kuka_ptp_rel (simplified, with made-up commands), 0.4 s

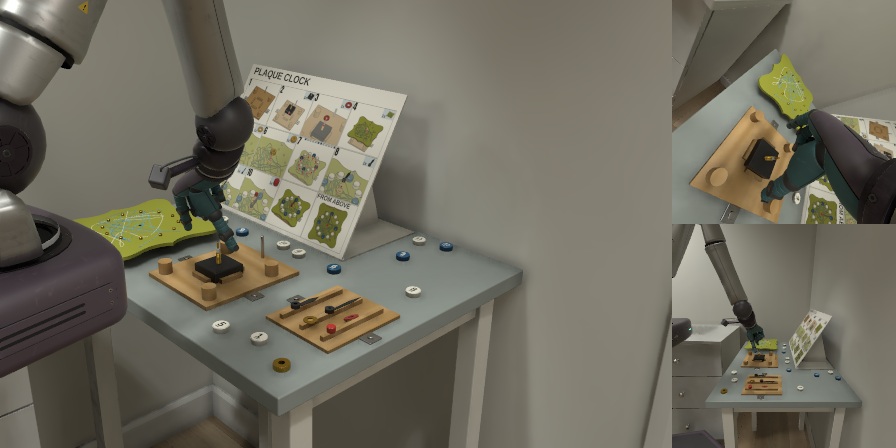R joints 6 37 9 123 -90 -28 9, 452 119 79, 27 -5 -96, 15 99 -1, 72, tips 15 -12 123, 15 105 124, 6 43 74, -10 40 66, -21 39 60. Torso joints 713. Base. Camera -263 -646 507, 75 55 -37, 59 -81 2

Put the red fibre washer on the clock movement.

PTP_REL {A1 1.41, A2 -2.62, A3 -0.86, A4 2.22, A5 4.91, A6 1.58, A7 -1.32}
GRIP(40.0)
SET_thumb({thumb_x 0.2, thumb_y 21.2, thumb_z -6.3})
SET_index({index_x 0.1, index_y -24.4, index_z -11.3})
